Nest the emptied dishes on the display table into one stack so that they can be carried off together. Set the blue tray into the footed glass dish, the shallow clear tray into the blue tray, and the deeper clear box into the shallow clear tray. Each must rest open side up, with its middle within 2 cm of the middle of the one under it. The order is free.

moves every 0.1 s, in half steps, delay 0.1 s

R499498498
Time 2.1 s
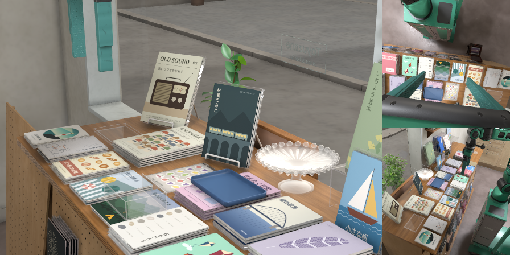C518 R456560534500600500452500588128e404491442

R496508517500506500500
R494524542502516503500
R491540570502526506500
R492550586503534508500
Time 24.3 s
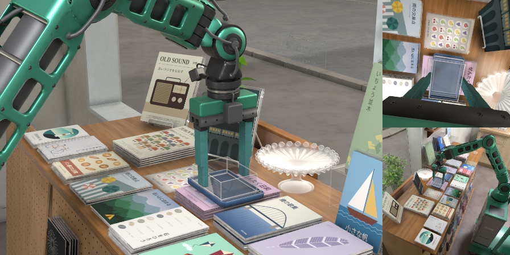C518 R516624549500600500588500548093e459514473

hold
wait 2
R499508498
R498518497
R498522497
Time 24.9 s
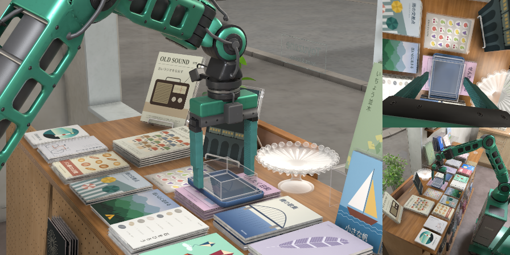C518 R516626549500600500588500548109e460515473

R497512499
R497506499
hold
hold
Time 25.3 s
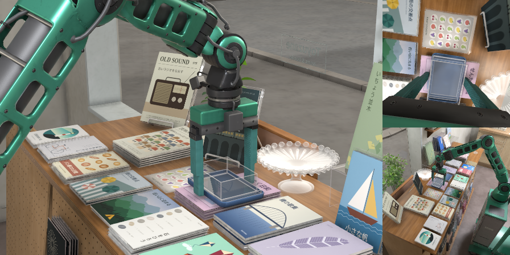C518 R516629549500600500588500548109e460516473

R499496498500500500495
hold
R497498499
R497498499
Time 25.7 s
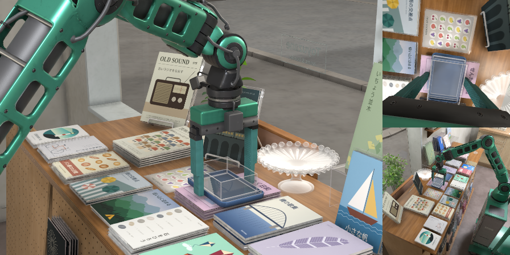C518 R516629549500600500588500548104e460516473

R497498499500500500495
hold
R499498498500500500495
hold
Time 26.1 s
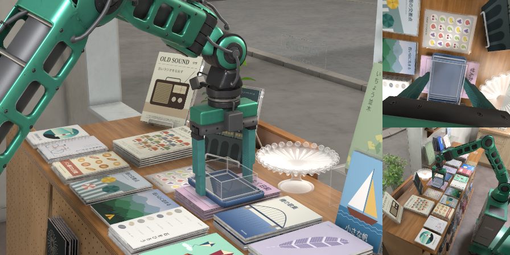C518 R516629549500600500588500548100e460516473

R497492499
R497470499
R499440498
R504414500
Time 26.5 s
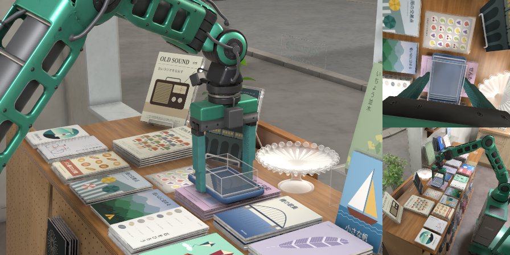C518 R517623549500600500588500548100e458514473

R517404504
R546422516
R577452527
R595484534
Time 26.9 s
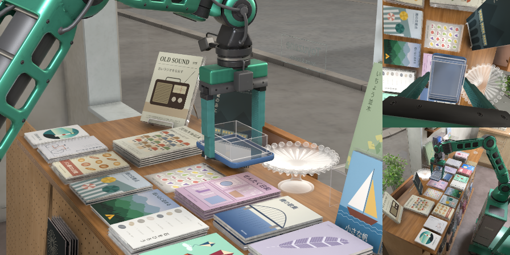C518 R526608552500600500588501548100e457517480

R598494534
R596500531
R593500530
R575500523
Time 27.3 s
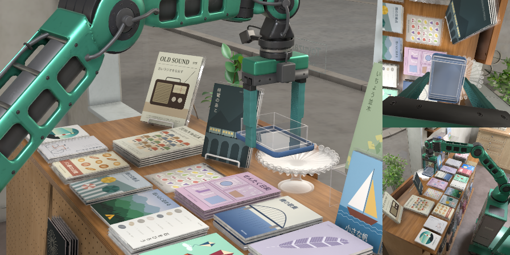C518 R547607560499600499588501548100e466536497

R556500516
R529498505
R506500498
hold
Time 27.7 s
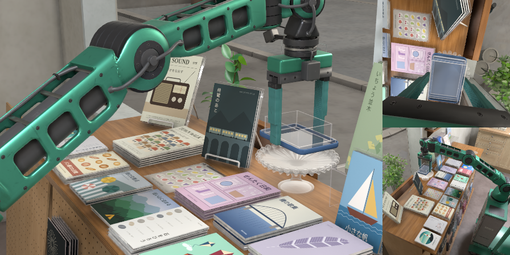C518 R555607563500600499588500548100e472548502

hold
R494512494
R492524495
R493530497500500500500
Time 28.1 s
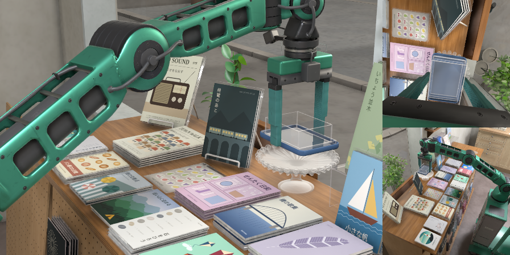C518 R555610563500600499588500548100e472547502

R493526497
R495522496
R495512496
R493506497
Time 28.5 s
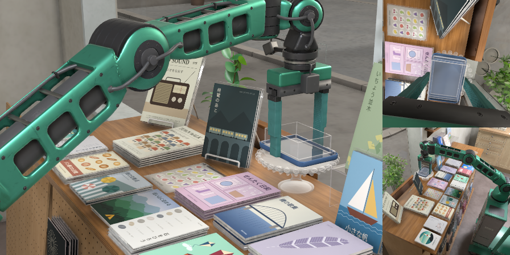C518 R555615563500600499588500548100e472547501

R492502495
hold
hold
R495502496500500500522
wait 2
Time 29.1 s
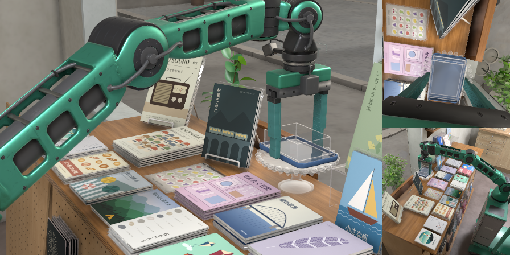C518 R555615563500600500588500548100e472547501

hold
hold
hold
R495498496
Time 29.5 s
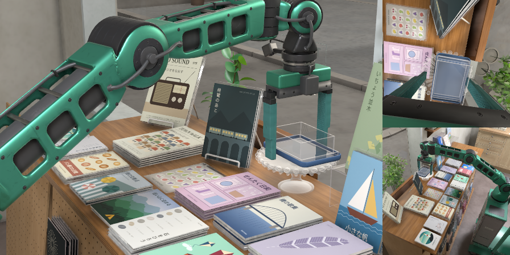C518 R555615563501600500588500548122e472546501

R494476494
R491448494500500500503
R480422487
R468414476
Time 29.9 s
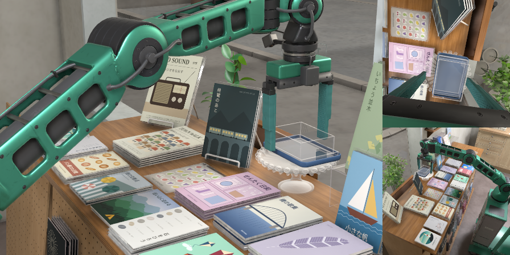C518 R554606562500600499587500548125e471545501

R450420459
R436440449500500500503
R436452449
R450466459
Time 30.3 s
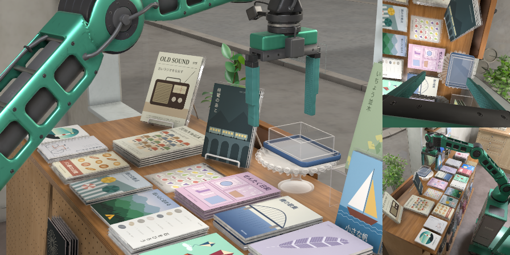C518 R543592553501600500587499549128e460526491

R472484475
hold
R496500498
hold
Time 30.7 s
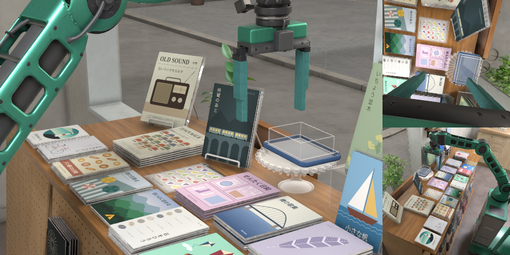C518 R540590550501600499588500548128e457522488

hold
hold
hold
hold
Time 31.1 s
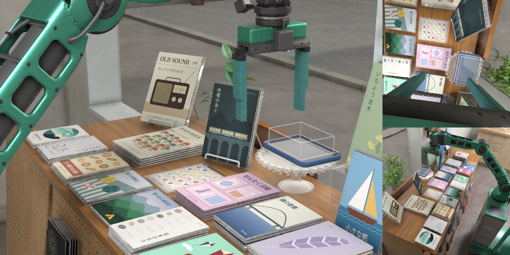C518 R539590550500600499587500548128e457522488

hold
hold
hold
hold
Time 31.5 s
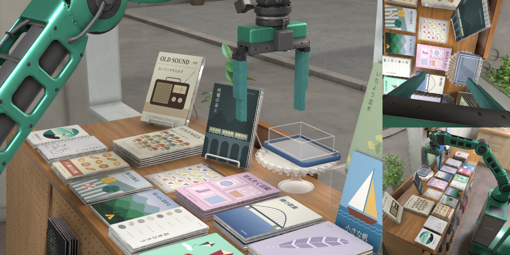C518 R539590550500600499587500548128e457522489

done
